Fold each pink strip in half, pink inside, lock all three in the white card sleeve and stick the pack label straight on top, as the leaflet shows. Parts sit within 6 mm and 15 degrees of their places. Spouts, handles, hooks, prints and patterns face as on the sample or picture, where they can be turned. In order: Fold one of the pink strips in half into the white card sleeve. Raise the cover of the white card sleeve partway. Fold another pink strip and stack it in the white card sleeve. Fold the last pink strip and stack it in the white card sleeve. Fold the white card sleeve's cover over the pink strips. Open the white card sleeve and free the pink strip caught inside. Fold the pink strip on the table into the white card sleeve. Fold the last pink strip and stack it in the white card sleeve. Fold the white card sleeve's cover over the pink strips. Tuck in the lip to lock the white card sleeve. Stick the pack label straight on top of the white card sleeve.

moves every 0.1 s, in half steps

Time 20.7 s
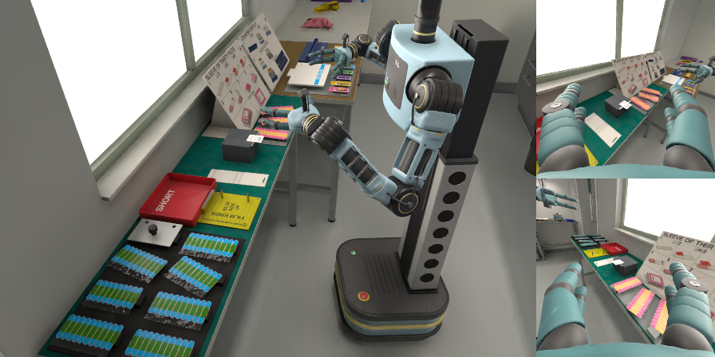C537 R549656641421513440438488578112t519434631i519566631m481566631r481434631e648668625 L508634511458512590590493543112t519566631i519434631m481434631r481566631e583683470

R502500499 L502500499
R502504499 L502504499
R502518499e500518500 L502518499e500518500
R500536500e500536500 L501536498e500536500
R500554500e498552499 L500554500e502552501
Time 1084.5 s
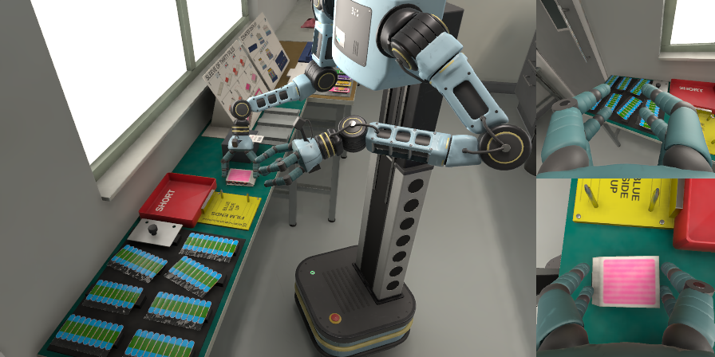C537 R469711541496588453401503515093t519445631i519555631m481555631r481445631e541644590 L493641446407530481486517597040t519528631i519472631m481472631r481528631e615617429

hold
R504502501499500502500t500498500i500502500m500502500r500498500
Rr500497500
R506502502499502504500i500502500
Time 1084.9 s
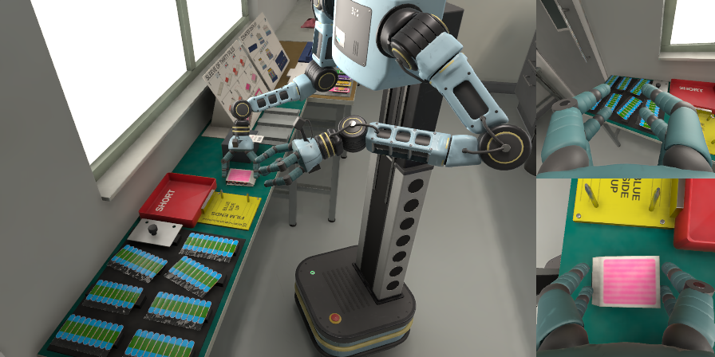C537 R469712541496588453401503515095t519444631i519555631m481556631r481444631e542644591 L493641446407530481486517597040t519528631i519472631m481472631r481528631e615617429

R504500501501502504500
R504500501501502504500
hold
R502502501499502502500r500501500
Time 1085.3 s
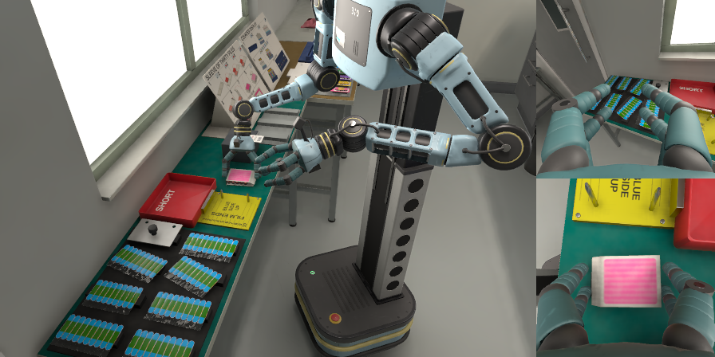C537 R469712541493588453401501516097t519443631i519557631m481557631r481441631e543644591 L493641446407530481486517597040t519528631i519472631m481472631r481528631e615617429

hold
hold
Rr500502500
hold
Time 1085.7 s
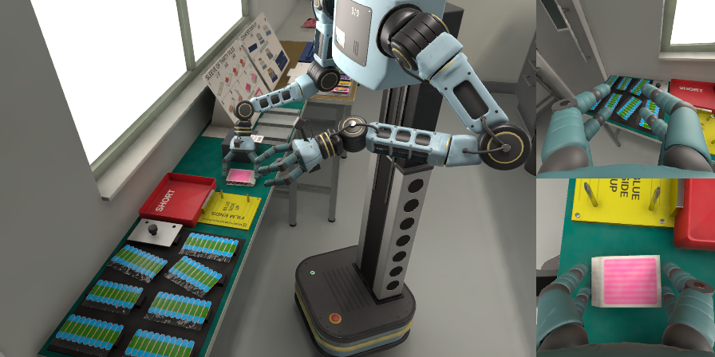C537 R469712541493588453401501517097t519443631i519557631m481558631r481441631e543644591 L493641446407530481486517597040t519528631i519472631m481472631r481528631e615617429

hold
Rr500503500
hold
Rm500499500r500503501
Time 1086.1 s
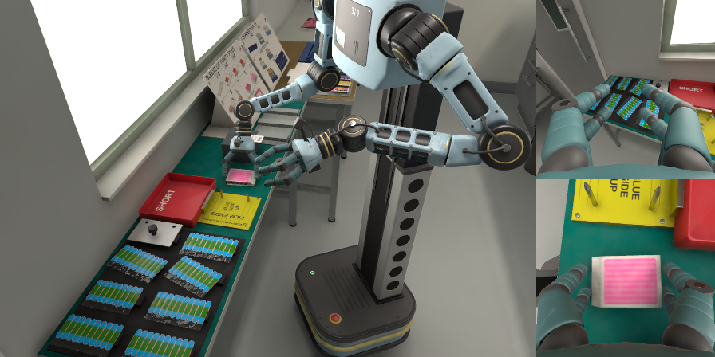C537 R469712541493588453401501517097t519443631i519557631m481558631r481442630e543644591 L493641446407530481486517597040t519528631i519472631m481472631r481528631e615617429

hold
hold
hold
Rm500499500
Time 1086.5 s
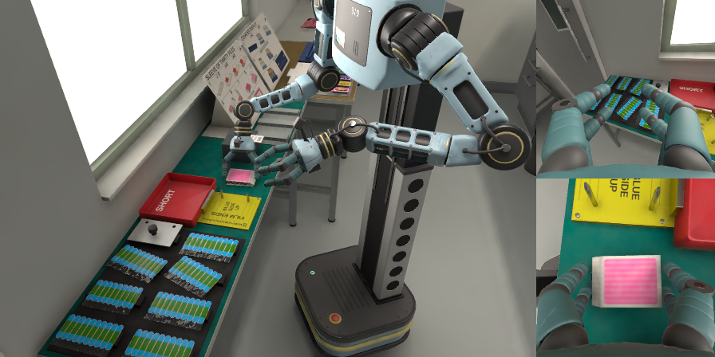C537 R469712541493588453401501517097t519443631i519557631m481558631r481442631e543644591 L493641446407530481486517597040t519528631i519472631m481472631r481528631e615617429

Rt500504500i500496500
R500500500t500505501i500492501m500493501r500508501
R498500499t500512501i500482502m500482502r500519502
R496500501t500517501i500473501m500472501r500529501
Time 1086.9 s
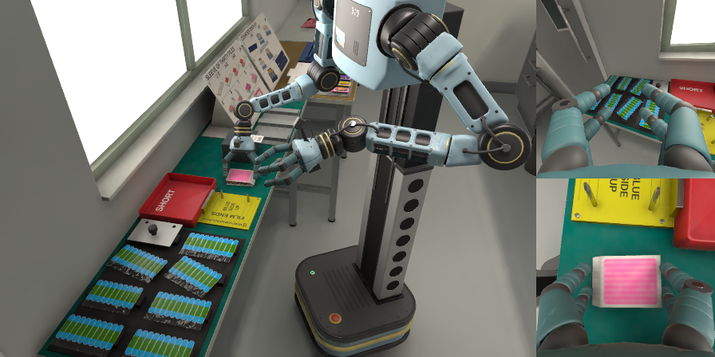C537 R469712541493588453401501517089t519447631i519552631m481557631r481444631e543644591 L493641446407530481486517597040t519528631i519472631m481472631r481528631e615617429

R496500501t500516501i500474500m500470501r500530501
R497502503t500493499i500510498m500502499r500499499
Rt500486499i500517498r500496499
R499502502502500501500t500484498i500520497m500507498
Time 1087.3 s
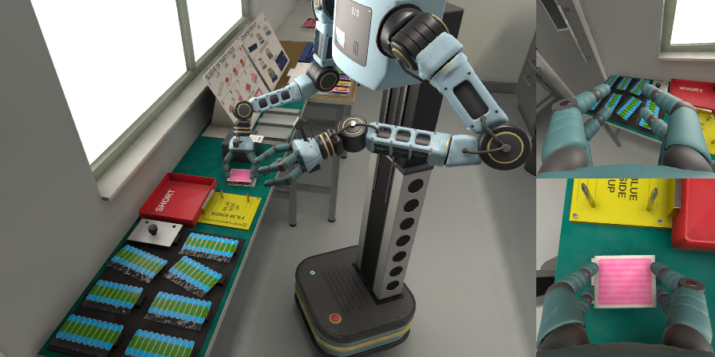C537 R468712541493588453401500517076t519452632i519545632m481550632r481449632e543644590 L493641446407530481486517597040t519528631i519472631m481472631r481528631e615617429

Ri500515497r500497499
Rt500499499i500503499m500502499r500499499
Rt500502500i500498500
R502498501i500495501m500499500
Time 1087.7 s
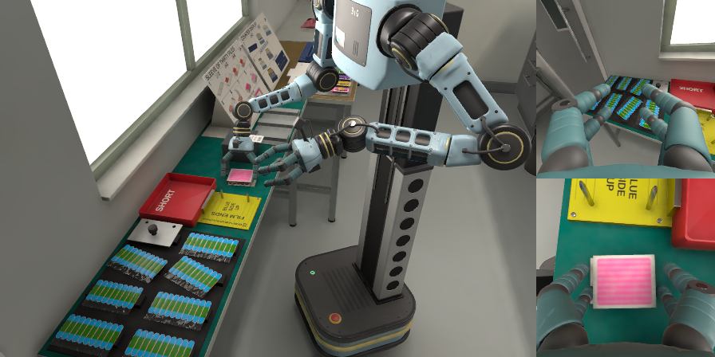C537 R468712541492588454401500517094t519445630i519556630m481554631r481447631e542644590 L493641446407530481486517597040t519528631i519472631m481472631r481528631e615617429

Rt500502501r500500501
hold
R501498502498500501500
R501498502491500503500
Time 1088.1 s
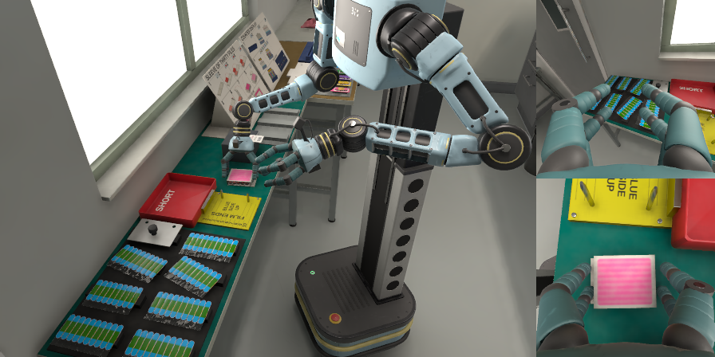C537 R468712541492588454401500517089t519447631i519553631m481553631r481447631e543644590 L493641446407530481486517597040t519528631i519472631m481472631r481528631e615617429

R501498504486500504500
R503498505484500504500
R503498505487500502500
hold
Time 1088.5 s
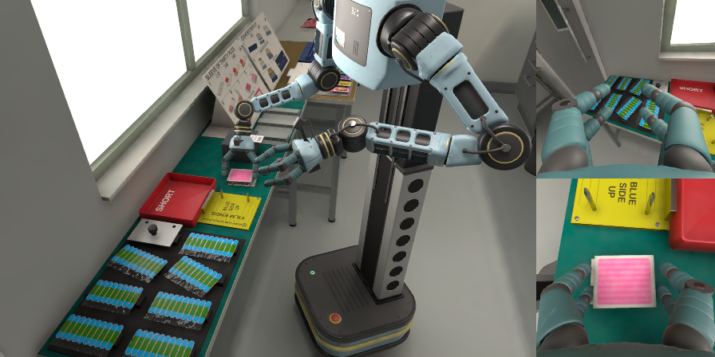C537 R468712542491584447401499517089t519447631i519553631m481553631r481447632e544644592 L493641446407530481486517597040t519528631i519472631m481472631r481528631e615617429

hold
hold
hold
Rt500512501i500491501m500496501
Rt500512501
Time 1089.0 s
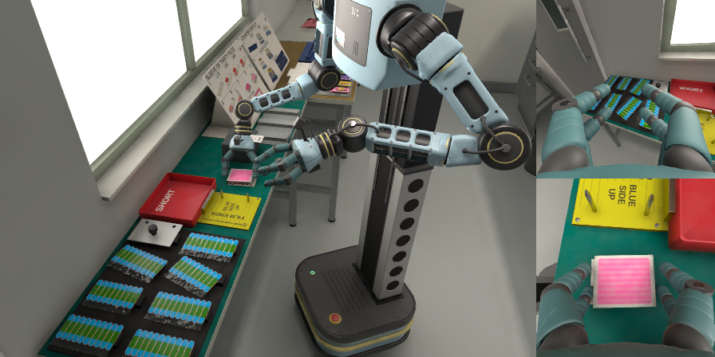C537 R468712542490583446401499517086t519449632i519552631m481553631r481447632e544644592 L493641446407530481486517597040t519528631i519472631m481472631r481528631e615617429

Rt500511500
Rt500506499i500495500
Ri500496500
Ri500497499
hold
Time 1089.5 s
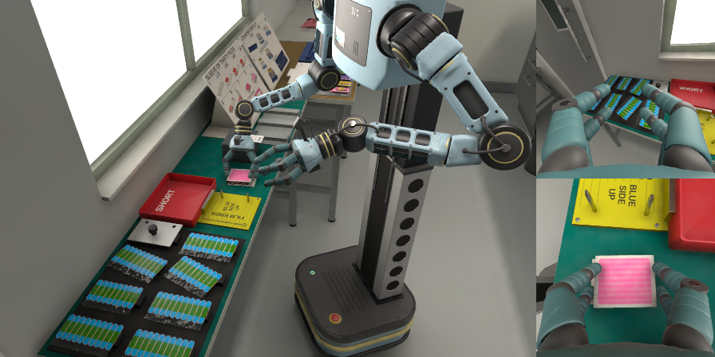C537 R468712542490583446401499517066t519461631i519543632m481550632r481447632e544644592 L493641446407530481486517597040t519528631i519472631m481472631r481528631e615617429

hold
hold
R502498499508502502500
R502498499518502503500
R503500497522502503500
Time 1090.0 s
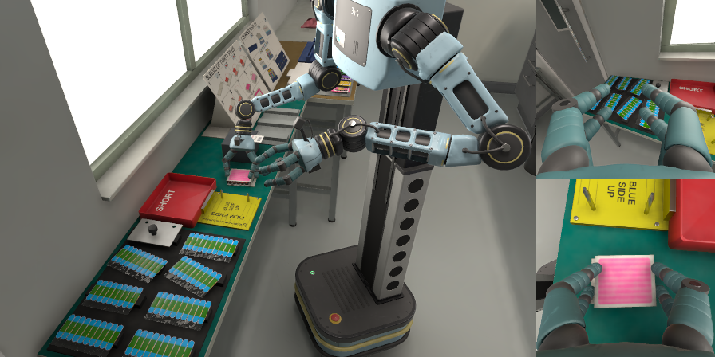C537 R468711542489585449402498517064t519462631i519541631m481550632r481447632e545644591 L493641447407530481486517597040t519528631i519472631m481472631r481528631e615617429

R501502496522502503500
R501504496520502502500m500499499
R501506498518502501500t499499500
R501508498
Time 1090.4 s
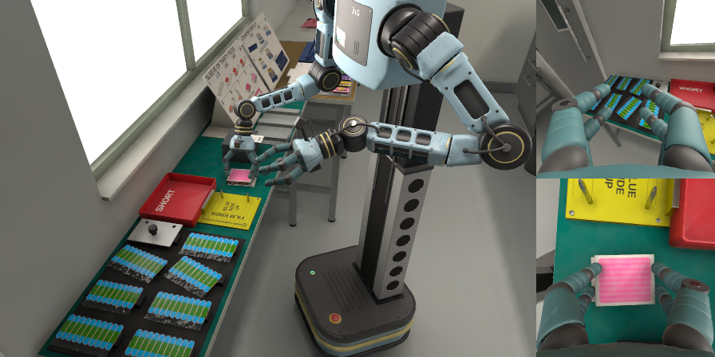C537 R468711542489590459402496518063t519462631i519541631m481550631r481447632e544644590 L493641447407530481486517597040t519528631i519472631m481472631r481528631e615617429

Rt499499501m500498499
Rm500497500
Rt499499502m500496500
Rt499500502m500496501
Rm500496502
hold
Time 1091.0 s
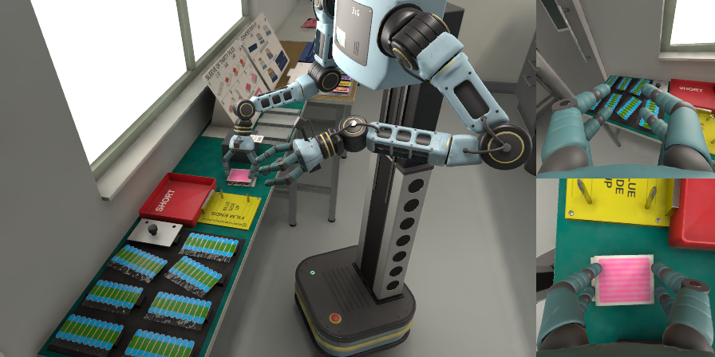C537 R468711541489591460402496518064t518461632i519541631m481549631r481447632e544644590 L493641447407530481486517597040t519528631i519472631m481472631r481528631e615617429

hold
R502516501503502505500
R502518501
R504520501502502507500
hold
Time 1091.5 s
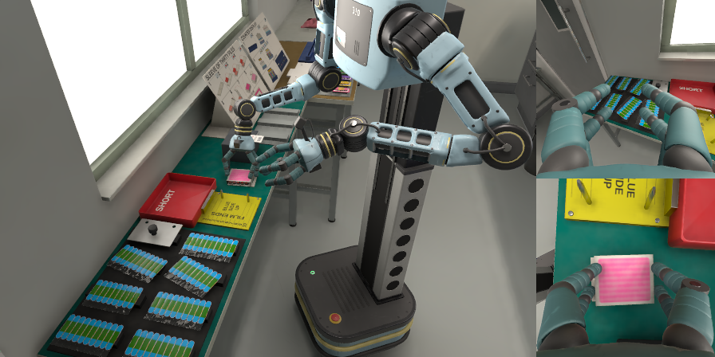C537 R468710542488591460402495518064t518461632i519541631m481549632r481447632e544644590 L493640447407530481486517597040t519528631i519472631m481472631r481528631e615617429

R502520501503502505500m500500499
Rm500501498
Rm500502498
hold
Rm500499499
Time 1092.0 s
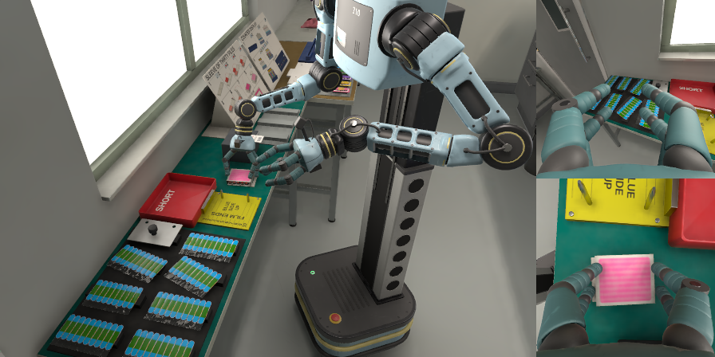C537 R469711542488590459402496519063t518462632i519541631m481550630r481447632e544644590 L493640447407530481486517597040t519528631i519472631m481472631r481528631e615617429

R500520500m500498500
Rm500498501
Rm500497502
R500518500
R500514500504498501500m500496502
R500510500500498500500m500495502
R499506502492498500500
R501502504483498501500m500494501
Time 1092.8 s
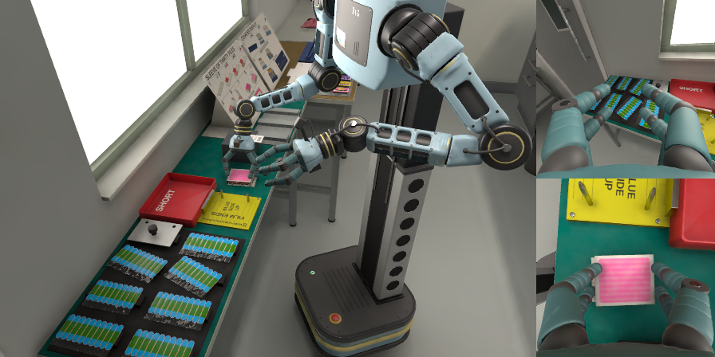C537 R468711542490590458402497518064t518462632i519541631m481549632r481447632e544644590 L493641447407530481486517597040t519528631i519472631m481472631r481528631e615617429

R503500505476498503500m500496500
R503498505478498504500
Rm500504498
Rm500504498
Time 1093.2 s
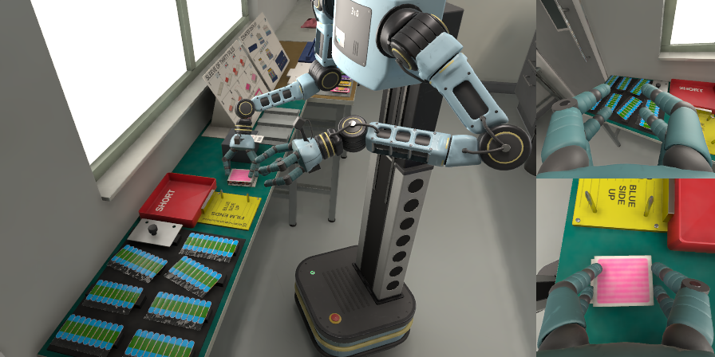C537 R468710542489584447401498517064t517461633i519541631m481547632r481446631e545644592 L493641446407530481486517597040t519528631i519472631m481472631r481528631e615617428

hold
R502500501m500501499
Rm500499500
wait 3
R504500501
hold
